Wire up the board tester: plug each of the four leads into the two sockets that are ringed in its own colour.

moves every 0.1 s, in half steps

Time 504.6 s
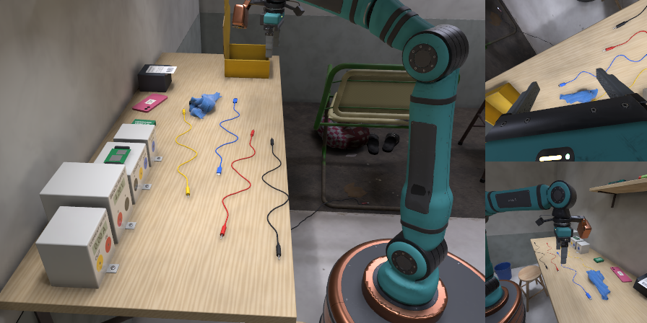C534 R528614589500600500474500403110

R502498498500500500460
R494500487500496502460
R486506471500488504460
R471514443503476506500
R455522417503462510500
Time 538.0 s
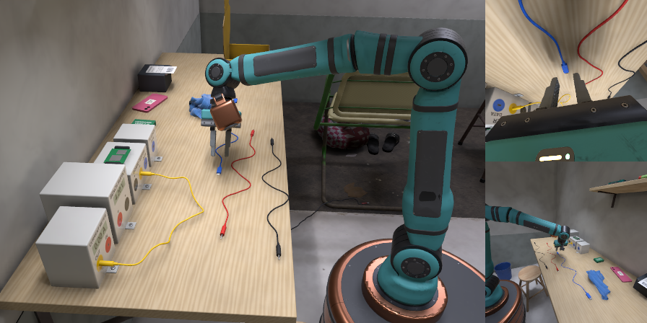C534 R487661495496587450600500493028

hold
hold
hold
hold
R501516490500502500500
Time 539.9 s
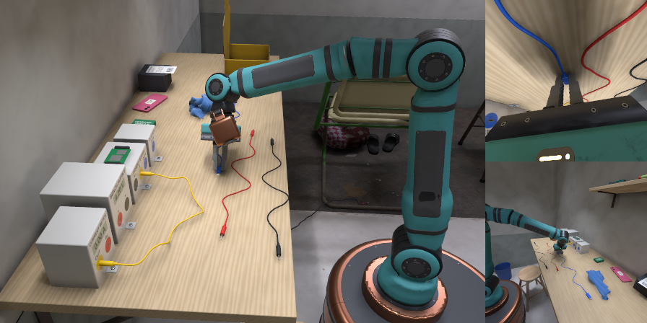C534 R487671492496587450600500491012

hold
R502482500500508500500
R500466500500518500500
R498444500500534500500
R494430499500546500500
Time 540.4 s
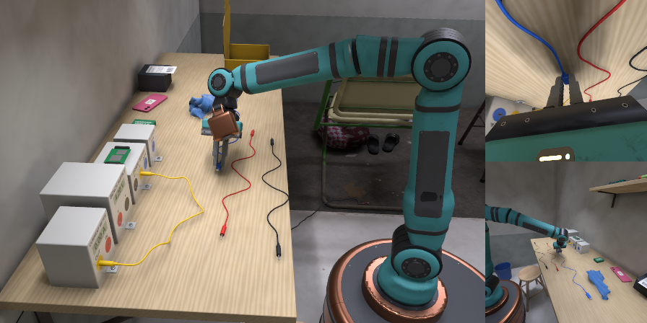C534 R486666492491587451598499481012

R483420496500558502500
R471416492500566502500
R450426486500570502500
R433442482500572502500
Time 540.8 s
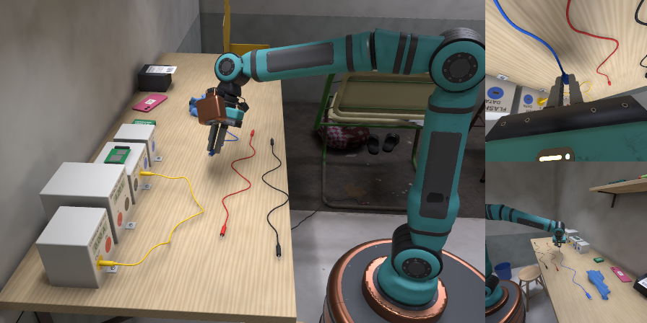C534 R481653491474587457585499448012

R419464478500572502500
R412480477500572502500
R408494475500572502500
R408504475500572502500
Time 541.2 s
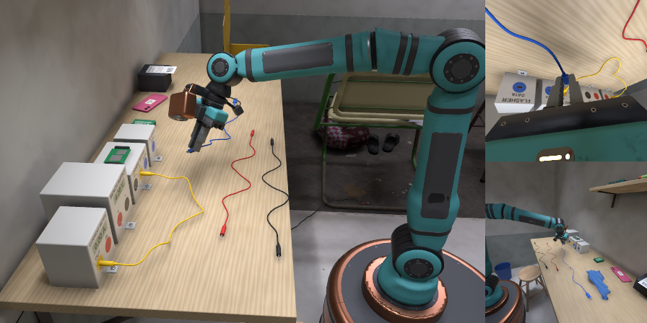C534 R467650487460587470559499419012

R408512477500572502500
R411518479500570502500
R420530486500568502500
R431540495502566502500
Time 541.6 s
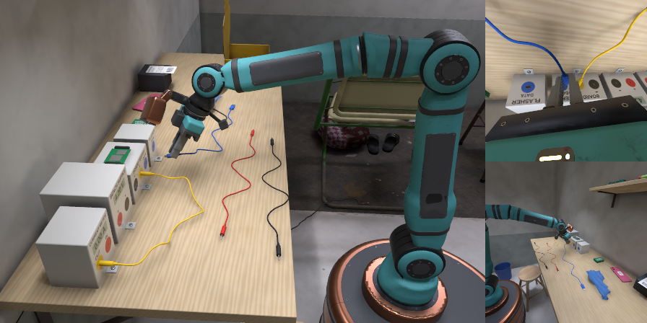C534 R453654484452587487524499403012

R441544499502558502500
R452538502502548502500
R462524503500534502500
R472512503500522502500
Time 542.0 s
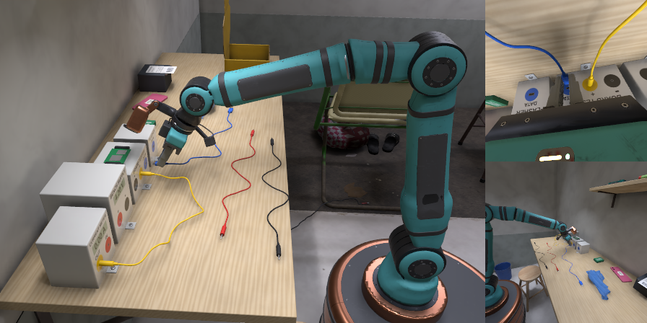C534 R445660484450587501498500400012

R482502504
R490498503
R494498501
hold
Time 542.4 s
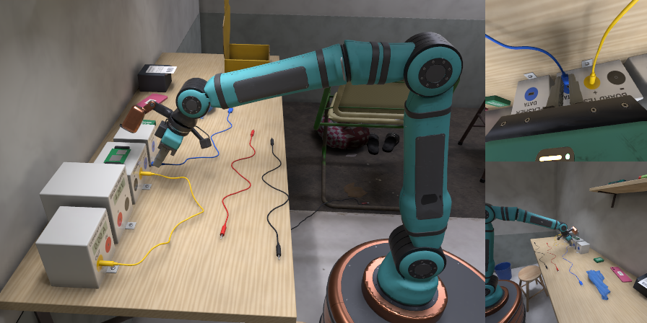C534 R443660484450586503495500400012

hold
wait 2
R498496500
R494496501
R490496501
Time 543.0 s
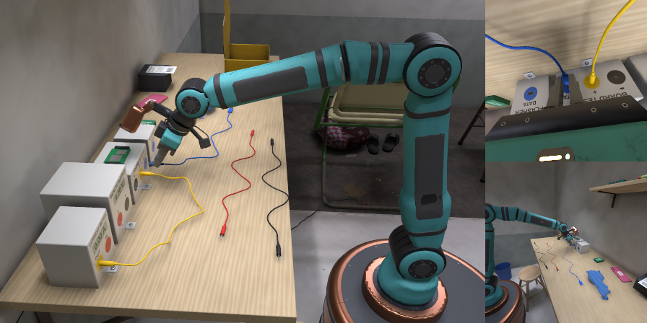C534 R443660484450586503495500400012

R488498501
R488498501
R486498502
R480500502
